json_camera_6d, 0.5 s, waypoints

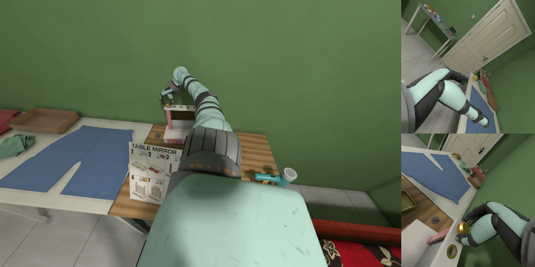R -205 -183 824, -5 71 71, -99 -13 6, 29, tips 13 18 105, 18 60 106, 3 60 105. L -421 325 152, -32 -69 65, 92 -39 4, 81, tips 13 10 103, 18 -89 104, 3 -89 105. Base. Head -80 45. Camera 720, 5 -70 -71
{"right": {"position": [-0.205, -0.183, 0.824], "rotation": [-0.131, 0.697, -0.705, -0.990, -0.128, 0.057], "gripper": 0.029, "thumb": [0.013, 0.018, 0.105], "index": [0.018, 0.060, 0.106], "middle": [0.003, 0.060, 0.105]}, "left": {"position": [-0.421, 0.325, 0.152], "rotation": [-0.228, -0.609, -0.760, 0.919, -0.393, 0.039], "gripper": 0.081, "thumb": [0.013, 0.010, 0.103], "index": [0.018, -0.089, 0.104], "middle": [0.003, -0.089, 0.105]}, "base": [0.000, 0.000, 0.000], "head": [-1.396, 0.777]}

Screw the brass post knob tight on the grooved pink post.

{"right": {"position": [-0.203, -0.183, 0.824], "rotation": [-0.138, 0.701, -0.700, -0.989, -0.132, 0.063], "gripper": 0.027, "thumb": [0.013, 0.020, 0.105], "index": [0.018, 0.057, 0.106], "middle": [0.003, 0.059, 0.105]}, "left": {"position": [-0.420, 0.325, 0.152], "rotation": [-0.226, -0.609, -0.761, 0.919, -0.391, 0.040], "gripper": 0.081, "thumb": [0.013, 0.010, 0.103], "index": [0.018, -0.089, 0.104], "middle": [0.003, -0.089, 0.105]}, "base": [0.000, 0.000, 0.000], "head": [-1.395, 0.777]}
